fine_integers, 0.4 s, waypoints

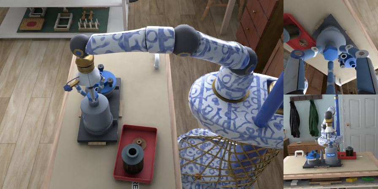R 608 221 1045, 0 0 -100, 50 -87 0, 53, tips 0 -34 146, 30 17 146, -30 17 146. Base. Camera 268 817 1874, 14 -60 -78, -97 -23 0
60836,22091,104452,-30328,-8076,-78,5290,0,-3435,14618,3007,1718,14624,-2987,1699,14649,0,0,0

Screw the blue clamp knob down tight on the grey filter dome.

60811,22027,104457,-23917,-20315,-69,5301,0,-3419,14616,2993,1703,14627,-3027,1703,14641,0,1,0
